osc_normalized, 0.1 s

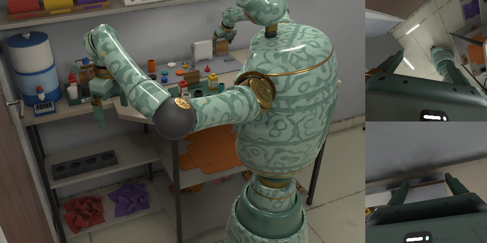R 465 -739 83, 33 -35 -88, -71 -71 2, 92. L 413 410 324, 0 0 -100, 0 -100 0, 110. Base. Camera -135 1150 889, 34 -76 -56, -92 -39 -3

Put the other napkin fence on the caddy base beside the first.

[0.000, 0.000, 0.000, 0.000, 0.000, 0.000, 0.24, 0.000, 0.000, 0.000, 0.000, 0.000, 0.000, -1.00, 0.000, 0.000, 0.000]
